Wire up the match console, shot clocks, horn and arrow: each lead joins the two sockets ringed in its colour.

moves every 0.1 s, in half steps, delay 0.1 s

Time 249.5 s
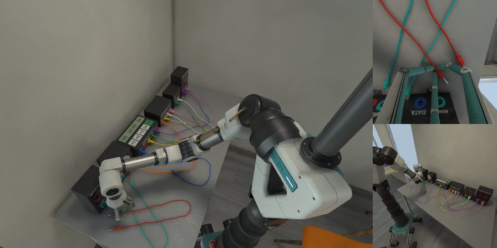C545 R431748343495600500419495441010t500493700i512507700m488506700e512683390

Rt500506500
Rt500502499m503499499
Rt500507497i490493496m511494496
Rt500513495i482489493m518489493
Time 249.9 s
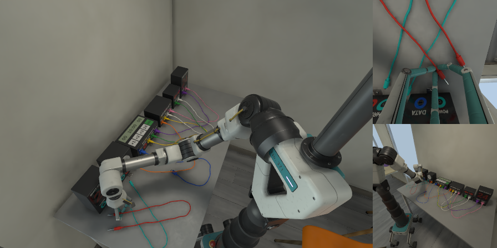C545 R431748343495600500419495441005t500497699i512508699m491505699e512683390

Rt500516493i477486491m521488491
Rt500511496i485490494m512493495
hold
hold
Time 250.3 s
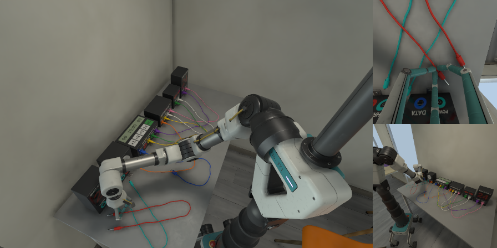C545 R431748343495600500419495441001t500497699i510508699m495503698e512683390

hold
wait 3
R503486498t500517493i478485490m519489491
R503470498t500522490i472482486m525486487
R505444501
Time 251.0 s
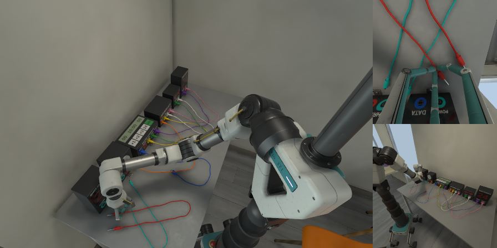C545 R431748343495600500419495441001t500497699i509508699m495503698e512683391

R510426508500502500500m525486487
R525428538500506500500t500522490
R544444569500512500500
R558466593500516500500e556510574
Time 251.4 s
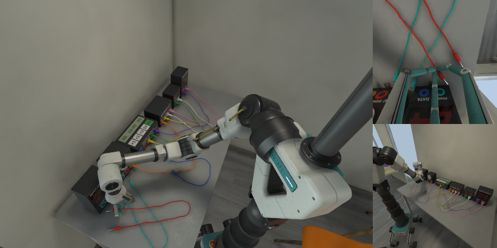C545 R434736347494600500418495443000t500498699i509508699m495503698e513681397

R563478602500518500500e569514568
R563484605500520500500e576516562
R563484605500520500500e579514555
R564486604500518500500e580510552
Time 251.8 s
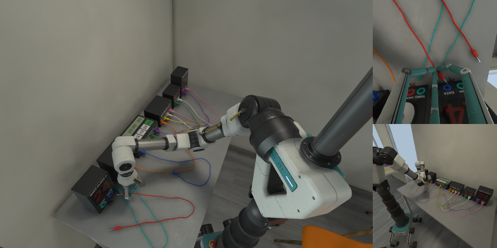C545 R444732366493600500412494453000t500498699i509508699m495503698e527684409

R564486606503518501500e580506552
R563486605503518501500e580500552
R563484605503518501500e577496552
R563484605500518500500e579490551
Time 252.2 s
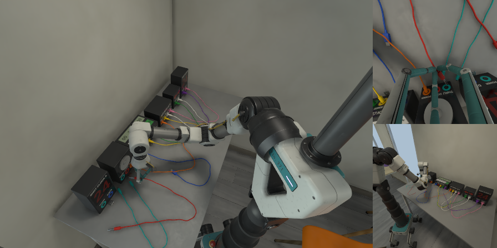C545 R456730385493600501407493463000t500498699i509508699m495503698e542685418

R563486605500518500500
R563486605500518500500
R564486604503518501500
R563484605503520501500
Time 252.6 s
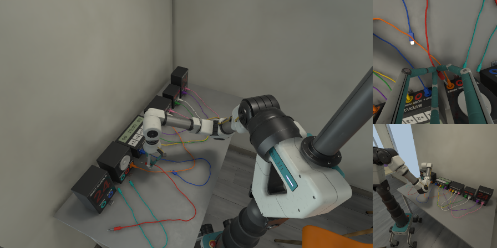C545 R467727404492600501404493474000t500498699i509508699m495503698e557682427

R560488604503520501500
R539508596500520500500
R513532583500520500500
R481556562500520500500
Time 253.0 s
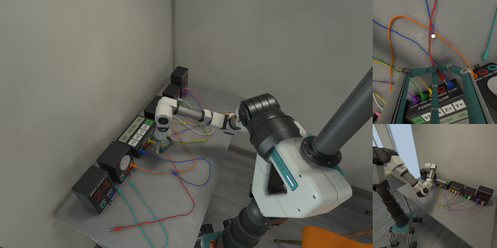C545 R475727423492600502401492486000t500498699i509508699m495503698e567680431

R462566541503516501500
R458560523503512501500
R466546513t500525488i469479483m529484484
R480526505501504502500t500528486i465477480m533481481
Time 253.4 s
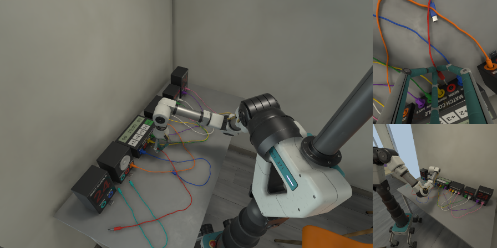C545 R470737430492600503400493495000t500498699i509508699m495503698e564681429

Rt500521490i473481486m525486487
hold
hold
hold
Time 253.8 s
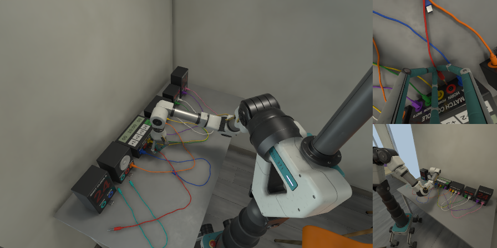C545 R467741431492600504400492496000t500498699i509508699m495503698e563682428

hold
R502498499
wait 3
R495494503502494503500
R487492510503490505500
R484492512503488505500
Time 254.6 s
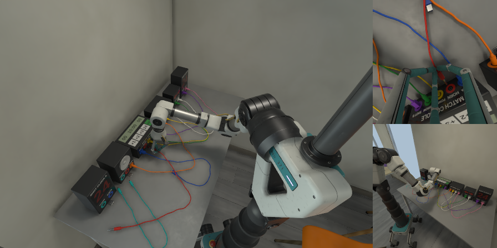C545 R466741432490599504401491493000t500498699i509508699m495503698e562681428

R486496511500490504500
R490498506
R493500504
R492500502
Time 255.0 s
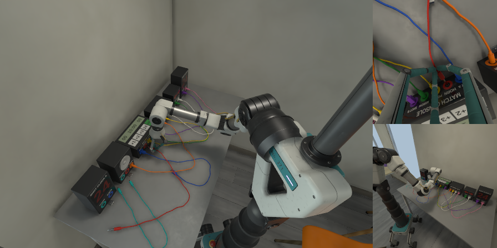C545 R463741434488599504401489489000t500498699i509508699m495503698e561681429

R494502501
R492500502
R492496502
hold
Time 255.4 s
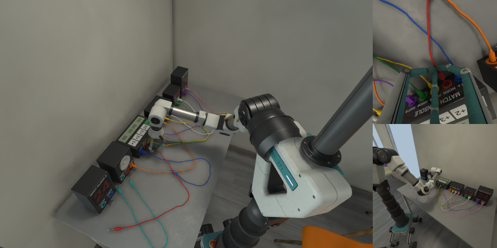C545 R462741434488599504401489489000t500498699i509507699m495503698e560680429

hold
hold
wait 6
R498498501503500505500t500527487i466478481m532482482
R494498501505500509500t500528485i465477479m533481480
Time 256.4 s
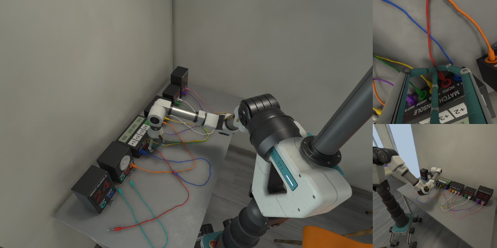C545 R461741435488599504401489489000t500498699i509508699m495503698e560680429

R492498502505500513500i464477479
R488496503505500513500m533481480
R487496505505500513500t500533483i460475475m538479477
R485496506505500513500t500537480i455473470m542477472
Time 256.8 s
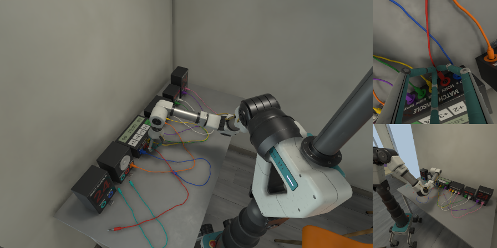C545 R459741435482598507402482489000t500497698i508507699m495502697e562681428

R487496505505500513500t500540477i451470466m546474468
R485494506506500515500
R479494508
R476494510m545476468
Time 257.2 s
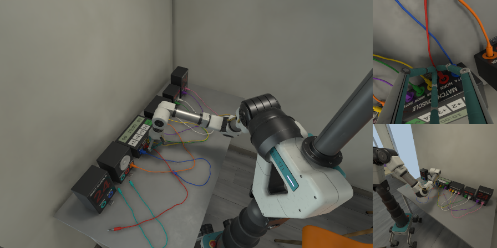C545 R458741436475596510404477488000t500496698i509505699m496500697e565682427

R472492512
R475492513
R482494509
Rm544477469
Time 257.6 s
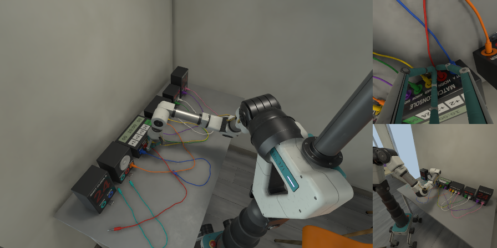C545 R455741437475596510404476488000t500495699i509504699m497499696e563682428

hold
hold
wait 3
R493494504t500537482i458477474m537481477
R498494501t500532485i463480479m531485482
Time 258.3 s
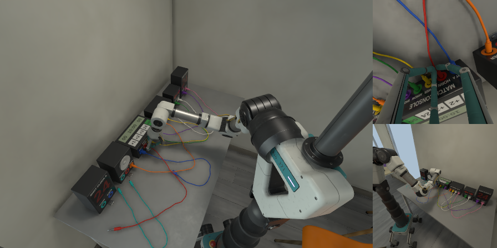C545 R455741437474596510404476488000t500495699i509504699m497499696e563682428

R502496499t500528488i468483483m527487486
R505496497t500526489i470484485m525488487
R505498497t500517493i478488490m517492492
Rt500500498i494497497m501501499
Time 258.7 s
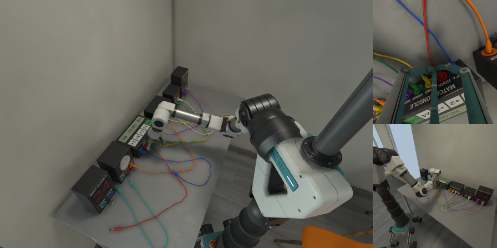C545 R456741437473596510404475488000t500496699i509505699m495501697e565682427

R503496498500500500500t500487501i505503500m490507502
Rt500486501i507504500m489508502
Rt500486502i507504501
Rt500496500i503502500m495504501
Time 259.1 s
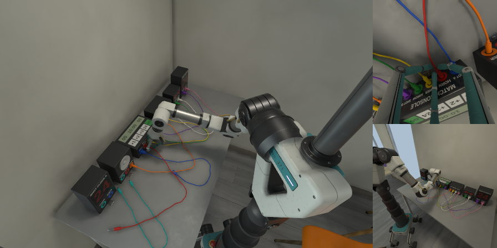C545 R456741437474596510404475488023t500481700i516509699m485508699e565682427

Rt500501500m499501501
Ri499500500
Rm501500500
R502498499
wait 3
R506478494
R507460484500498500500
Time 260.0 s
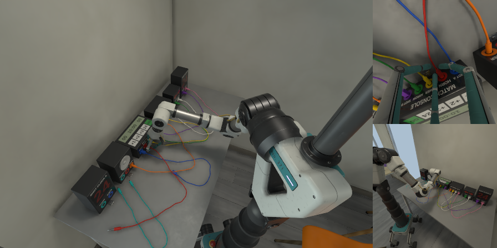C545 R456741437474596510404475488024t500482700i516510699m484509700e565682427

R500448458502488499500
R493450430505476497500
R483454405507468496500
R477460395508464498500
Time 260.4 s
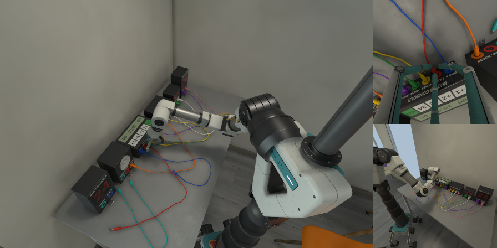C545 R456733428474596510405476479024t500482700i516510699m484509700e562681429

R471472389507462496500
R467486390507462496500
R462496390507462496500
R461502388505464497500
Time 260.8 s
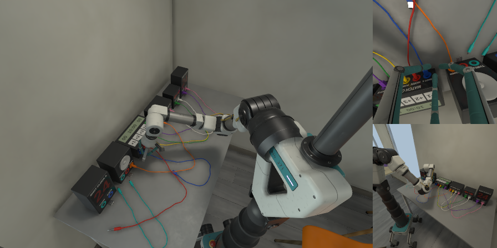C545 R450729409474596509412480456024t500482700i516510699m484509700e551681427

R459504389505464497500
R460506391505464497500
R460506398506466499500
R463506408506468499500
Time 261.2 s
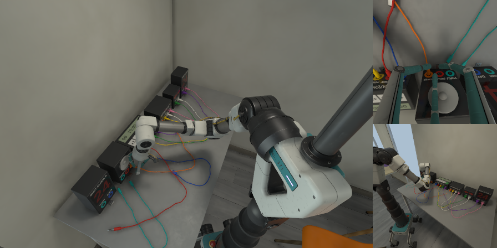C545 R442730389475596507424484437024t500482700i516510699m484509700e538682420

R468504431504476500500
R474502453503482498500
R485500474
hold
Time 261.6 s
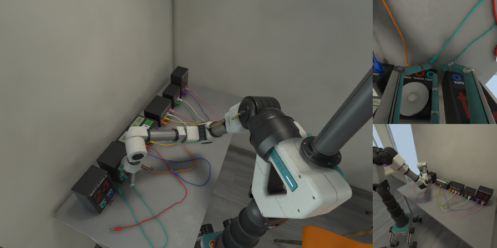C545 R436731377475597506434487426024t500482700i516510699m484509700e530683415

hold
hold
hold
hold
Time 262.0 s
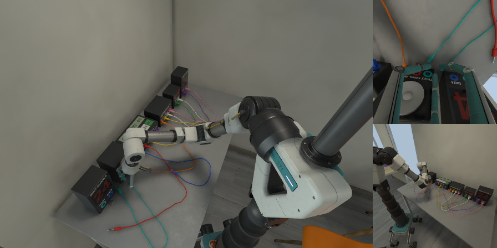C545 R436732377475597506434487426024t500482700i516510699m484509700e530683415

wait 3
R504514500499498491500
R504532500497496483500
R504548500496496474500e465488493
R503556501497496472500e457480498
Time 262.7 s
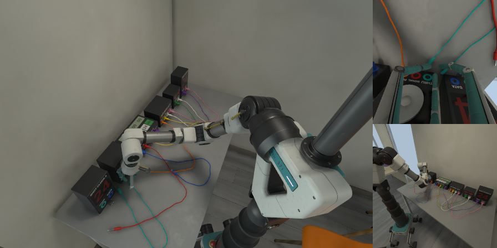C545 R437737377483599504435492425024t500482700i516510699m484509700e528682414

R505552501498498478500e467484499
R504546500
R504534500
R503524498
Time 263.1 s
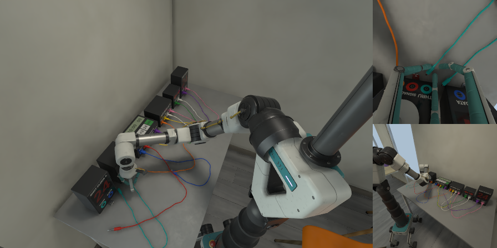C545 R438746377493600503435498424024t500482700i516510699m484509700e524681413

hold
hold
R502498499
Rt500503500i498498500m503498500
R502498499t500505500i496497500m504497500
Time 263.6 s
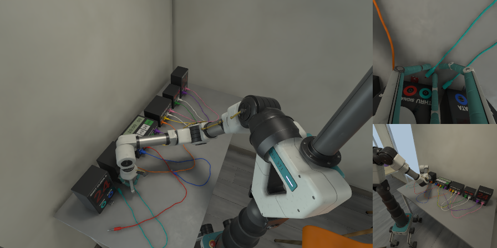C545 R438748377493600503435498424023t500482700i516509699m484509700e524681413

Rt500505500m504497500
Rt500505500i496498500m505497500
Rt500501500i496498500m501500500
R502498499i496497500
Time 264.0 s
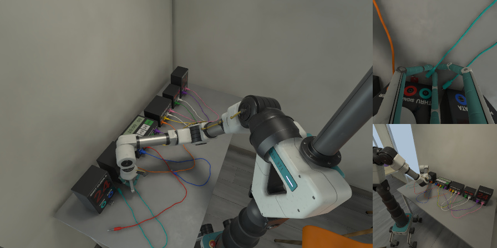C545 R438748377493600503435498424014t500487700i511507700m488507700e524681413

Rt500500499i496497500
Ri495497500
Ri495497500
Ri495497500
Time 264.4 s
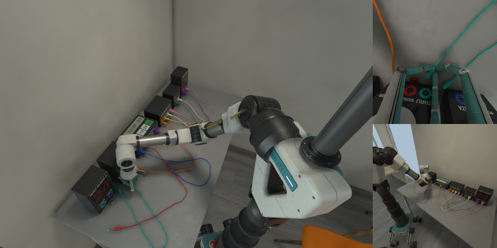C545 R438748377493600503435498424011t500486699i507504700m488507700e524681413

Ri495497499
Ri494497499
Rt500502499i496497498m504497498
Rt500508497i491494495m510494496
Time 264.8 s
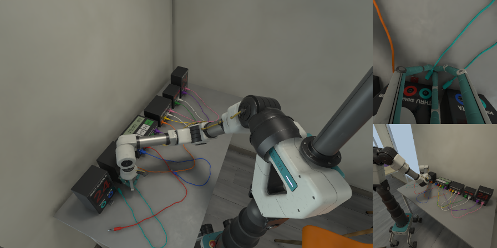C545 R438748377493600503435498424007t500486699i502502700m489507700e524681413

hold
Rt500507498
R502498499m506496498
hold
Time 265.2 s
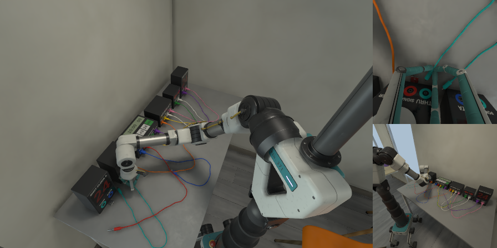C545 R438748377493600503435498424002t500488698i501502699m493504698e524681413

hold
R503498498
hold
hold
R503484498t500510497i487492494m511494496
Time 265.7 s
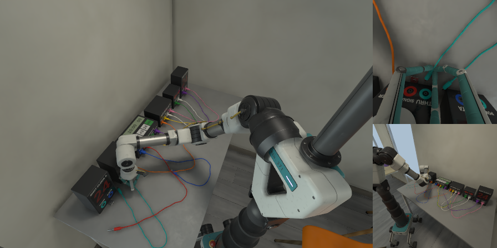C545 R438748377493600503435498424002t500488698i502502699m493504698e524681413

R505468497t500513495i483489491m515491493
R508450498t500515495i480488490m517490492
R511444496500498500500t500518493i477486487m521488490e489482525
R512456497500486500500t500521492i473484485m524487488e487472536
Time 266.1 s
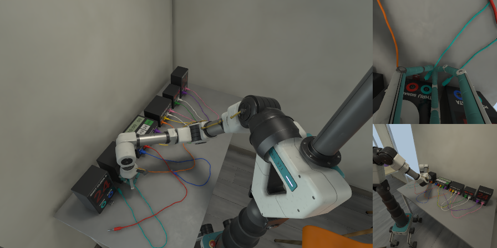C545 R439741377493600503435497424001t500488698i502502699m494503697e524680415

R510474501502474499500t500525489i469481481m527485485e488470535
R508490505503462498500t500527489i467480480m529484484e492476530
R506496506504458500500t500527488i466480479m530484483
R504500507504454500500
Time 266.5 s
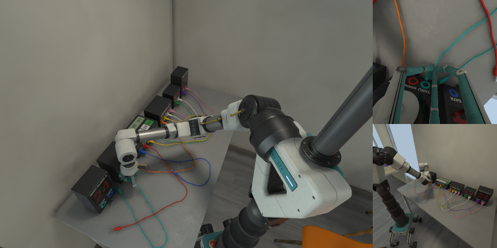C545 R440738377493600503451499413000t500488698i502502699m495502697e522675421

R503502505503456501500
R500508507503466501500
R497512507500480500500
R496510505500490500500
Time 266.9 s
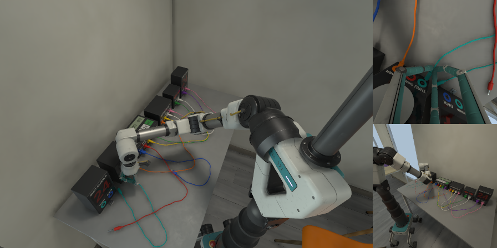C545 R440740379492600503472501404000t500488698i502502699m495502697e522673423

hold
hold
hold
Rm529484484
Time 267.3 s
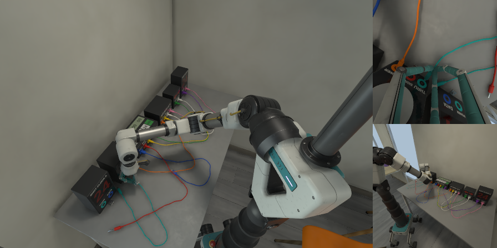C545 R439741379492600503474501404000t500489698i502501699m495502696e522673423

hold
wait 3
R493500500501504502500
R485502502
R482502501500504500500
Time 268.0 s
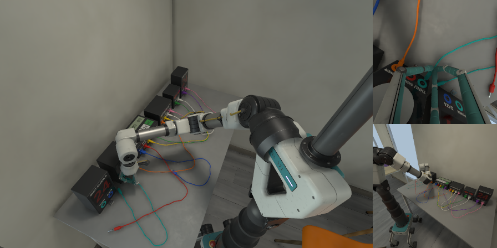C545 R438741380491600503472501404000t500489698i502501699m495502696e521673423

R487500501500502500500
R489496502
R492496502
R493496504
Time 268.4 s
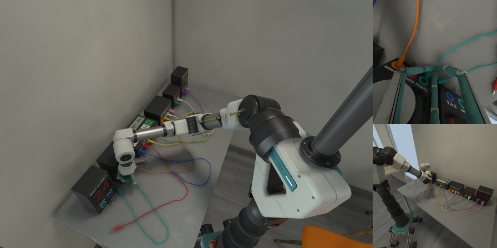C545 R435741380492600503471501404000t500489698i502501699m495502696e519673422

R493498504
R493496504t500529487i462478475m532482481
Rm533482481
hold
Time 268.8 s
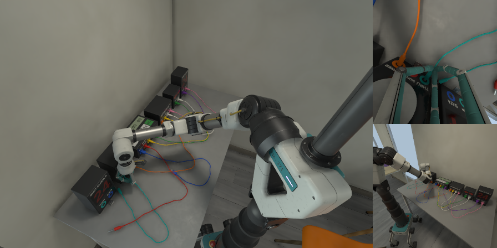C545 R435742380492600503471501404000t500489698i502501699m496502696e519673421

hold
hold
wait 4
R498496501503500510500t500537481i454473466m540477473
R498494501509500518500t500538480i452472464m542476471
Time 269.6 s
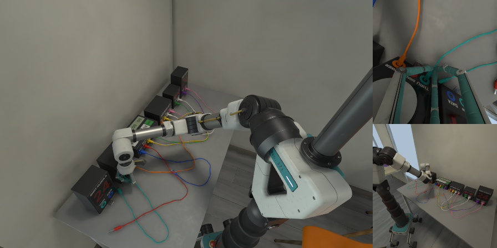C545 R434742380491600503471501404000t500489698i502501699m496502696e519673422

R500494500510500524500t500539480i451472463
R497494502510500524500m542476471
R491494505
R486492508
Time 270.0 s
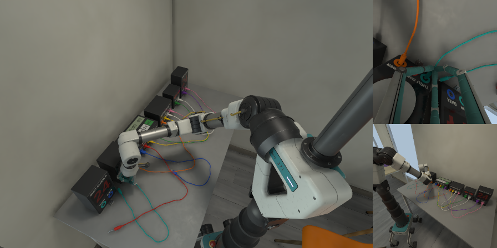C545 R434741380479597508471502404000t500490697i502501699m497502696e524673424

R481492511
R478490513
R483492510
hold
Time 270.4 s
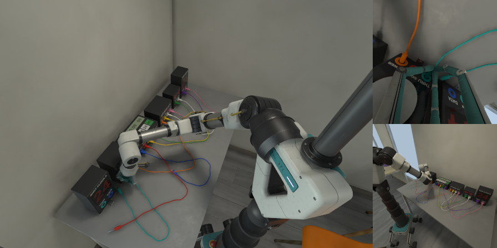C545 R433741381479597509471502404000t500490697i502501699m497502695e523673424

hold
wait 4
R490494506t500532485i458475472m535480479
R497494502t500527488i464479477m529483484
R502496499t500523490i468481481m525485487
